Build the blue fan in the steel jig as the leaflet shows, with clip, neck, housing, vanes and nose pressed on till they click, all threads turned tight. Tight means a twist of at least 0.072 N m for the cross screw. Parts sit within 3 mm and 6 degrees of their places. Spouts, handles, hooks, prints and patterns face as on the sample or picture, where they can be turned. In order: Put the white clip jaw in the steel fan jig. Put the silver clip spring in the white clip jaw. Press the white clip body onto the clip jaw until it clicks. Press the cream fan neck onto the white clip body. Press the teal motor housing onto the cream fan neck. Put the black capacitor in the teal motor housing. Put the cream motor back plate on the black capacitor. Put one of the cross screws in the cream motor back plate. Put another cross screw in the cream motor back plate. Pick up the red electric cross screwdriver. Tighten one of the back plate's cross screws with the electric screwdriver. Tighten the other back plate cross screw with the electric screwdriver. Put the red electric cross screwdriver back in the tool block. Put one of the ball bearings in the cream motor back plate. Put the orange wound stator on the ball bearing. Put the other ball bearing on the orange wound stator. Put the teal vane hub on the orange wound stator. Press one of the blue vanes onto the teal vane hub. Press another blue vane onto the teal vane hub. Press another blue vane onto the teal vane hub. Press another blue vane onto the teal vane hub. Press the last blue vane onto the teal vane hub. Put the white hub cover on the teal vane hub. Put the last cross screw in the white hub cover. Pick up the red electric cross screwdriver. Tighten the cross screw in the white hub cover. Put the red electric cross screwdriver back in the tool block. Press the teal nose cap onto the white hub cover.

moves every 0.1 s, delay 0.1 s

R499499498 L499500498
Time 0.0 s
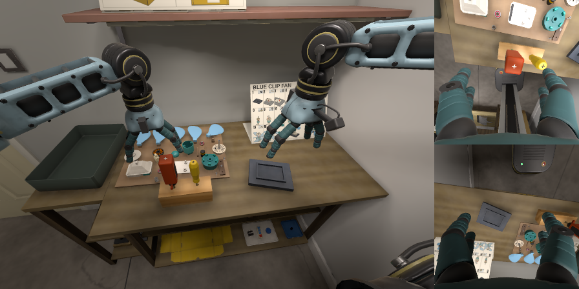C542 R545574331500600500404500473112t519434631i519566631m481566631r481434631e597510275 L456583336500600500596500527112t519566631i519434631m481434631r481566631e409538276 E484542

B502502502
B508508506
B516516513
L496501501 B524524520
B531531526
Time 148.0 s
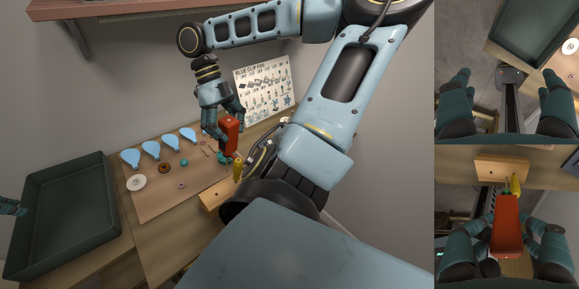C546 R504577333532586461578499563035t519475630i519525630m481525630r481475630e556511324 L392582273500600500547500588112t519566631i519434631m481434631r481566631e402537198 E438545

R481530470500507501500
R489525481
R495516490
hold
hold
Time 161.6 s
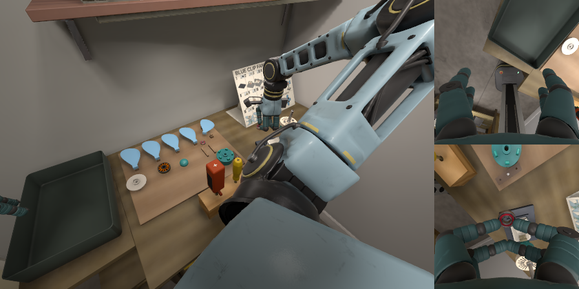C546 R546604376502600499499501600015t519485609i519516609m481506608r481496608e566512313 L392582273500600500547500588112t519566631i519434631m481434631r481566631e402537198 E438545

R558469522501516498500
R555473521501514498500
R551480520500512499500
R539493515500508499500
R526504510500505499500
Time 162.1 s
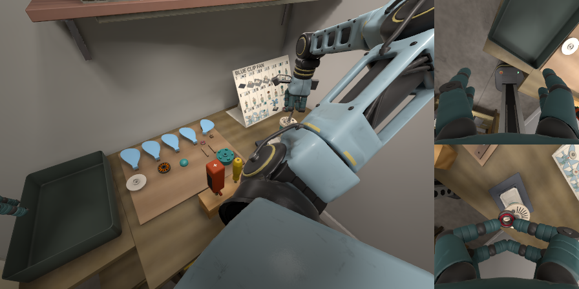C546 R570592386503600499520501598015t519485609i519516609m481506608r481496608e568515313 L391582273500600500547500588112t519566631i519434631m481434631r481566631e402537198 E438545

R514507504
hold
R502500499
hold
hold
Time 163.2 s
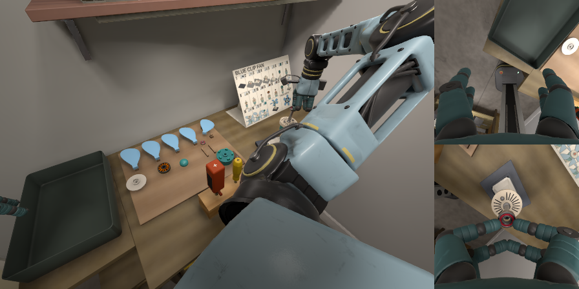C546 R577595389504600499525500597015t519485609i519516609m481506608r481496608e569518316 L391582273500600500547500588112t519566631i519434631m481434631r481566631e402537198 E438545

R500502498
R500501498
hold
hold
hold
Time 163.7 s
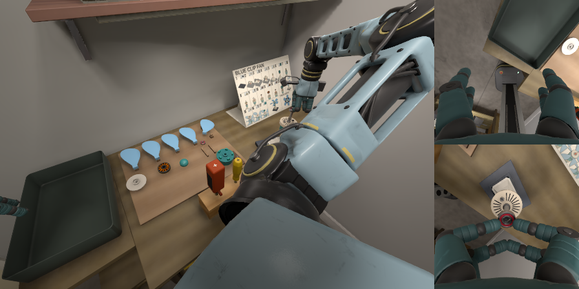C546 R577596389504600499525500597015t519485609i519516609m481506608r481496608e569518316 L391582273500600500547500588112t519566631i519434631m481434631r481566631e402537198 E438545

R501501499
R501502499
R501504499
R500506499
R500507499
R500509499
R501509499
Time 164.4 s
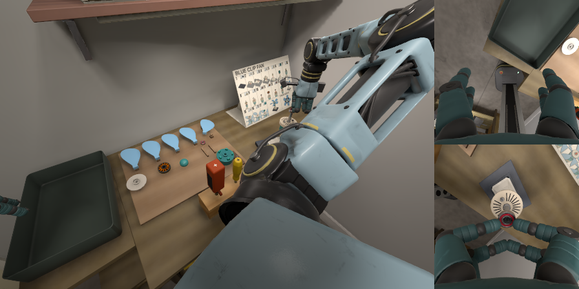C546 R577597389503600499525500597015t519485608i519516609m481506608r481496608e570519317 L392582274500600500547500588112t519566631i519434631m481434631r481566631e402537198 E438545

R500509499
R500509499
R500509499
R500509499e497500505
R500509499
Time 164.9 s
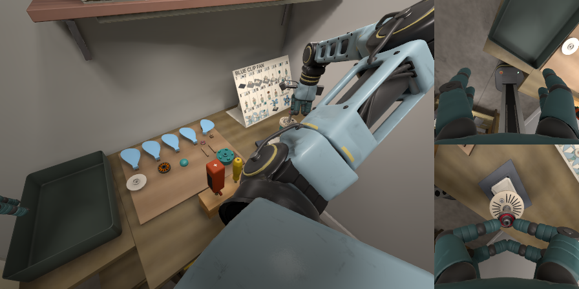C546 R577600389503600499525500597015t519485608i519516609m481506608r481496608e570520318 L392582274500600500547500588112t519566631i519434631m481434631r481566631e402537199 E438545

R500509499
R500509499
R501509499t500510494i500483487
R501510499
R500510499
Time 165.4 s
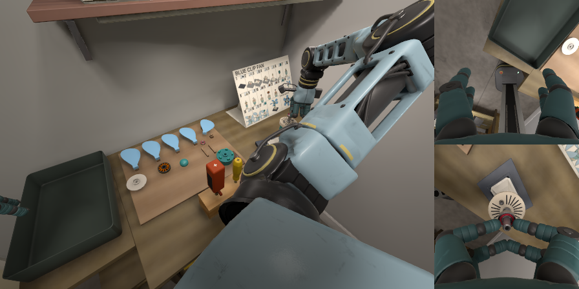C546 R577603389503600499524500597015t519485608i519516609m481506608r481496608e569520319 L392583274500600500547500588112t519566631i519434631m481434631r481566631e402537199 E438545

R500509499
R500509499
R500509499
R500509499
R500509499
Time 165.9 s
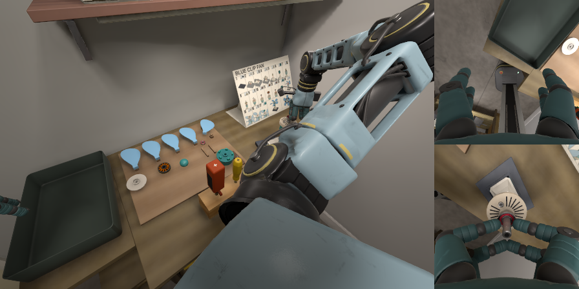C546 R577606389503600499525500597015t519485608i519516609m481506608r481496608e570521319 L392583274500600500547500588112t519566631i519434631m481434631r481566631e402537198 E438545

R500509499
R500509499
R500508499
R500508499
R500509499
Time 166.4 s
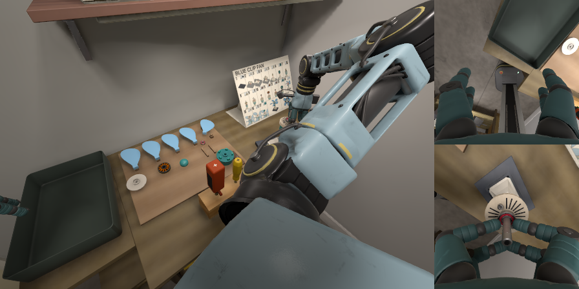C545 R577608389503600500525500597015t519485608i519516608m481506608r481496608e570522320 L391583274500600500547500588112t519566631i519434631m481434631r481566631e402537199 E438545

R500511499
R500512499t500510493i500484489
R500514500
R501515500
R501501501500500500500
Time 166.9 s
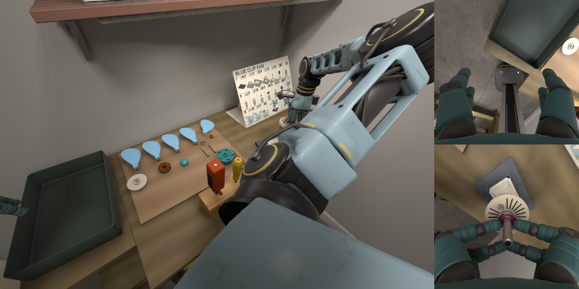C545 R577609390503600500525499597015t519485607i519516607m481506608r481496608e570523321 L392583274500600500547500588112t519566631i519434631m481434631r481566631e403537199 E438545

R501501501499500499500
R501501501
hold
hold
hold
